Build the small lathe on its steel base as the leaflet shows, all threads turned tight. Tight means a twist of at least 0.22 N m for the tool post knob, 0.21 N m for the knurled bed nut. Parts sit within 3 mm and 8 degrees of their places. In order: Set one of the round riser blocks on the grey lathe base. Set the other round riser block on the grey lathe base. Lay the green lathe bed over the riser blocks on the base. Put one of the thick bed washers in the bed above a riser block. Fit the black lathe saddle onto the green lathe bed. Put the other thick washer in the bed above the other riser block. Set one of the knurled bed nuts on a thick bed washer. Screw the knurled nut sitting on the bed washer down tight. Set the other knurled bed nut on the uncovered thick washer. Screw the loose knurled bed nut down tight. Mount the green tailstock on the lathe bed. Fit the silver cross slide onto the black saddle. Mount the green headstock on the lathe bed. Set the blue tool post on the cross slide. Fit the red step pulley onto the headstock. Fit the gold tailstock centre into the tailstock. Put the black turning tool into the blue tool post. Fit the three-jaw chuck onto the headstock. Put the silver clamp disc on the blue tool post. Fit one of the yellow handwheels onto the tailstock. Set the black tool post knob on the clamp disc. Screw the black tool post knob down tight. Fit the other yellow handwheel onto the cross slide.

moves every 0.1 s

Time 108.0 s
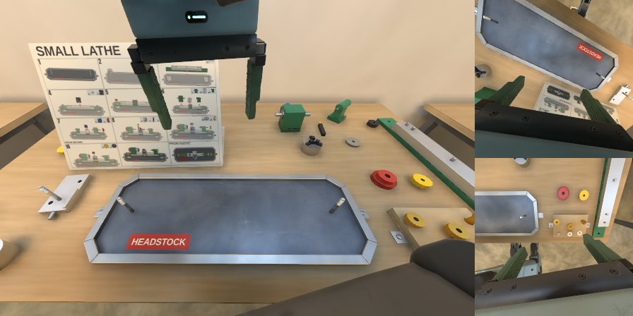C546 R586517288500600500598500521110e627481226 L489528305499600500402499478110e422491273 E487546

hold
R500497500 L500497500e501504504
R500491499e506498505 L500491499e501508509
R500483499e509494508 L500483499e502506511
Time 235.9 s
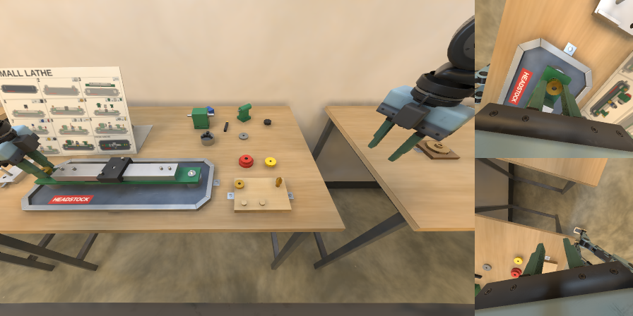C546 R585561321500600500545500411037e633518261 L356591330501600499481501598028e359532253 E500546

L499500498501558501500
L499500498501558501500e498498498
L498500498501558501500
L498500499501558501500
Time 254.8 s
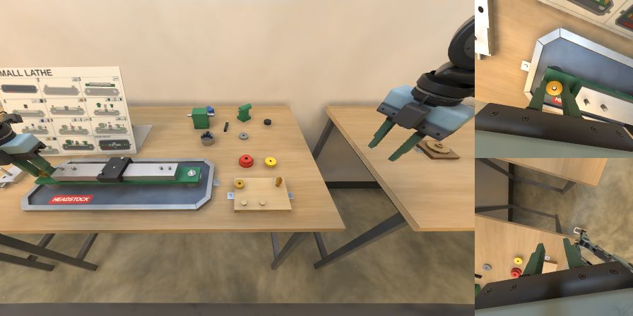C546 R585560320500600500545500411037e633518261 L355591329500600499599500513029e359533252 E500546

L500500500500501500513
hold
hold
hold
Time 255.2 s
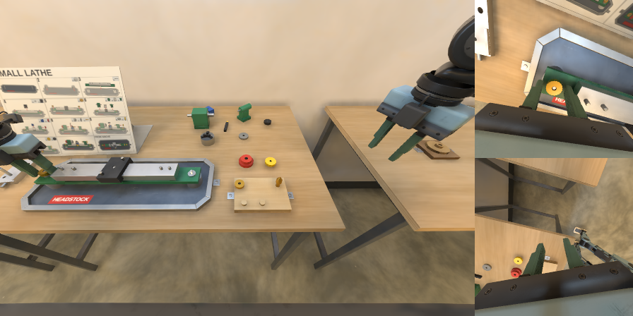C546 R585560320500600500545500411037e633518261 L355591329500600499599500512042e359533252 E500546

R498501500 L500498500
R490503500500499500500 L500489500
R479505501500498500500 L500476498
R465509501500497500500 L500461493
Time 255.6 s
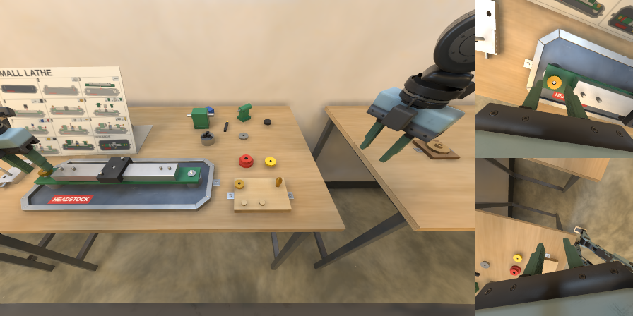C546 R579562321500600500547500412037e631517263 L355584328500600499599500512042e359532252 E500546

R454512501500496500500 L500452488
R449513501500495500500 L500450486e498488490
R449513501500495500500 L499455486500500500500e499487492
R448514501500495500500 L500467490
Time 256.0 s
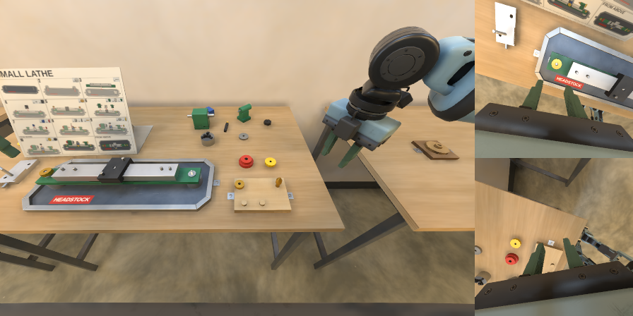C546 R557568321500600500553500415037e622516275 L355564323500600500599500512042e358527248 E500546

R449514501500495500500e468498529 L500481493
R449512502500495501500e465495527
R449514502500495500500 L500498500
R449514502500495500500 L500500500
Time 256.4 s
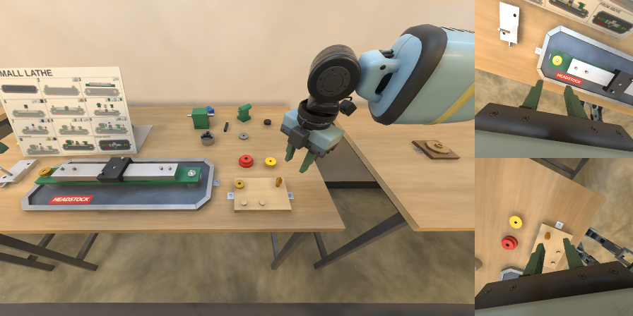C546 R535574322501600500559499419037e607515287 L355561322500600500599500512042e358526248 E500546

R448514502500495501500
R449514502500495501500
R450516501500495500500e457504518
R452518501500495500500e457504515
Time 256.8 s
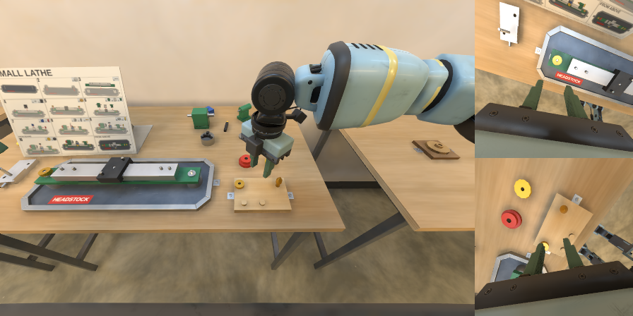C546 R516579323500600499564499424037e588517297 L355561322500600500599500512042e358526248 E500546

R457519501500496500500
R469519501501497501500
R483519501501498501511
R493511501
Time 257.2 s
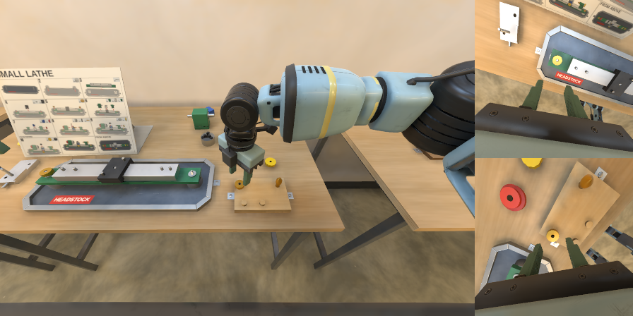C546 R501589324500600500568500427048e575522301 L355561322500600500599500512042e358526248 E500546

R499504500500500500500 L500500500
hold
R500500500
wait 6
R501500499
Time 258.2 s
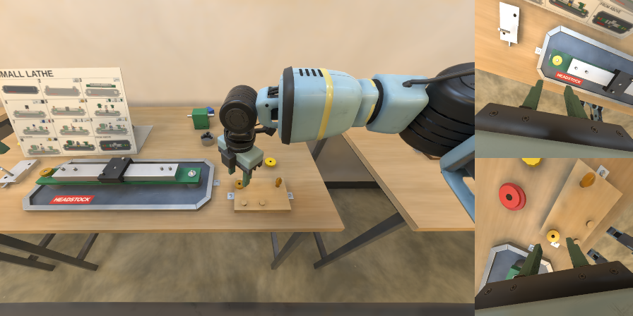C546 R501589324500600500568500427048e575522302 L355562322500600500599500512042e358526248 E500546

hold
R500500500
hold
R500503501
R502511502
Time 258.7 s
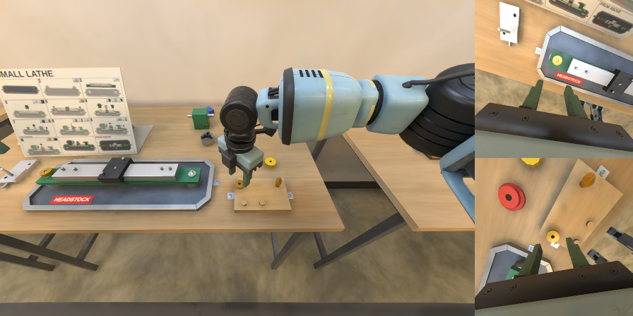C546 R502590324500600500568500427048e575522302 L355562322500600500599500512042e358526248 E500546

R503520503
R502525503
R500523501
R500515500
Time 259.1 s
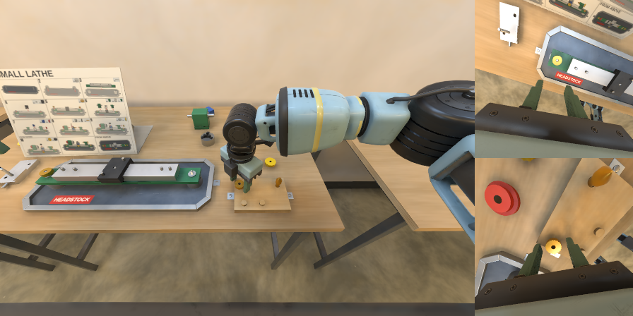C546 R502600324500600500568500427048e575528302 L355562322500600500599500512042e358526248 E500546

R500506500
hold
hold
R500500500500500500460
